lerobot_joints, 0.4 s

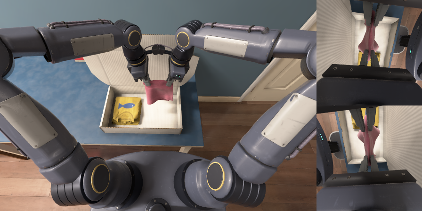R joints 10 34 46 99 -33 65 -41, 435 -47 242, 0 22 -98, 100 -1 0, 8. L joints 5 32 38 98 -28 63 -46, 436 43 242, -1 -22 -98, -100 1 1, 8. Torso joints 521. Base. Head 0 60. Camera 40 -2 737, 49 0 -87, 0 -100 0
{"right_j1.pos": 9.9, "right_j2.pos": 33.5, "right_j3.pos": 45.6, "right_j4.pos": 99.0, "right_j5.pos": -33.2, "right_j6.pos": 64.6, "right_j7.pos": -41.2, "right_grip.pos": 7, "left_j1.pos": 4.7, "left_j2.pos": 31.6, "left_j3.pos": 38.0, "left_j4.pos": 98.4, "left_j5.pos": -28.4, "left_j6.pos": 63.1, "left_j7.pos": -45.8, "left_grip.pos": 7, "t1.pos": 520.6, "forward.pos": 0.0, "left.pos": 0.0, "turn_left.pos": 0.0, "pan.pos": 0.0, "tilt.pos": 60.2}

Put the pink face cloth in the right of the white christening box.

{"right_j1.pos": 9.8, "right_j2.pos": 33.6, "right_j3.pos": 45.6, "right_j4.pos": 98.8, "right_j5.pos": -33.2, "right_j6.pos": 64.8, "right_j7.pos": -41.2, "right_grip.pos": 5, "left_j1.pos": 4.7, "left_j2.pos": 31.5, "left_j3.pos": 38.0, "left_j4.pos": 98.5, "left_j5.pos": -28.4, "left_j6.pos": 63.0, "left_j7.pos": -45.7, "left_grip.pos": 4, "t1.pos": 520.6, "forward.pos": 0.2, "left.pos": -14.7, "turn_left.pos": 0.0, "pan.pos": -0.1, "tilt.pos": 60.2}
